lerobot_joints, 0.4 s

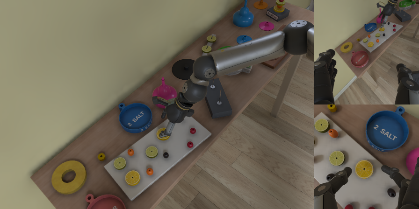R joints 72 31 -87 87 -52 -24 -171, 658 -76 932, 42 25 -87, 56 -83 3, 64, tips 0 -42 145, 23 101 131, 0 40 146, -23 100 132. L joints -46 49 59 137 -60 11 133, 410 345 1121, 66 -54 -52, -74 -59 -32, 126, tips 0 76 145, 23 -74 147, 0 -74 147, -23 -74 147. Torso joints 829. Base. Camera 240 362 1816, 44 -44 -78, -78 -62 -9
{"right_j1.pos": 71.9, "right_j2.pos": 31.4, "right_j3.pos": -87.2, "right_j4.pos": 86.6, "right_j5.pos": -52.5, "right_j6.pos": -24.2, "right_j7.pos": -170.9, "right_grip.pos": 50, "right_thumb_x.pos": 0.0, "right_thumb_y.pos": -41.7, "right_thumb_z.pos": 144.9, "right_index_x.pos": 23.0, "right_index_y.pos": 100.9, "right_index_z.pos": 130.7, "right_middle_x.pos": 0.0, "right_middle_y.pos": 39.7, "right_middle_z.pos": 146.4, "right_ring_x.pos": -23.0, "right_ring_y.pos": 99.9, "right_ring_z.pos": 131.7, "left_j1.pos": -46.1, "left_j2.pos": 49.1, "left_j3.pos": 59.1, "left_j4.pos": 136.7, "left_j5.pos": -60.0, "left_j6.pos": 11.0, "left_j7.pos": 132.8, "left_grip.pos": 100, "left_thumb_x.pos": 0.0, "left_thumb_y.pos": 75.8, "left_thumb_z.pos": 144.9, "left_index_x.pos": 23.0, "left_index_y.pos": -74.1, "left_index_z.pos": 146.5, "left_middle_x.pos": 0.0, "left_middle_y.pos": -74.1, "left_middle_z.pos": 146.5, "left_ring_x.pos": -23.0, "left_ring_y.pos": -74.1, "left_ring_z.pos": 146.5, "t1.pos": 828.6, "forward.pos": 0.0, "left.pos": 0.0, "turn_left.pos": 0.0}

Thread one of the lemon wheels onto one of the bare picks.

{"right_j1.pos": 72.2, "right_j2.pos": 31.3, "right_j3.pos": -88.3, "right_j4.pos": 86.3, "right_j5.pos": -51.6, "right_j6.pos": -23.8, "right_j7.pos": -170.6, "right_grip.pos": 51, "right_thumb_x.pos": 0.0, "right_thumb_y.pos": -42.5, "right_thumb_z.pos": 145.0, "right_index_x.pos": 23.0, "right_index_y.pos": 102.6, "right_index_z.pos": 128.9, "right_middle_x.pos": 0.0, "right_middle_y.pos": 40.5, "right_middle_z.pos": 146.7, "right_ring_x.pos": -23.0, "right_ring_y.pos": 103.1, "right_ring_z.pos": 129.2, "left_j1.pos": -46.1, "left_j2.pos": 49.1, "left_j3.pos": 59.2, "left_j4.pos": 136.6, "left_j5.pos": -60.0, "left_j6.pos": 11.0, "left_j7.pos": 132.9, "left_grip.pos": 100, "left_thumb_x.pos": 0.0, "left_thumb_y.pos": 75.8, "left_thumb_z.pos": 144.9, "left_index_x.pos": 23.0, "left_index_y.pos": -74.1, "left_index_z.pos": 146.5, "left_middle_x.pos": 0.0, "left_middle_y.pos": -74.1, "left_middle_z.pos": 146.5, "left_ring_x.pos": -23.0, "left_ring_y.pos": -74.1, "left_ring_z.pos": 146.5, "t1.pos": 828.0, "forward.pos": 0.0, "left.pos": 0.1, "turn_left.pos": 0.0}
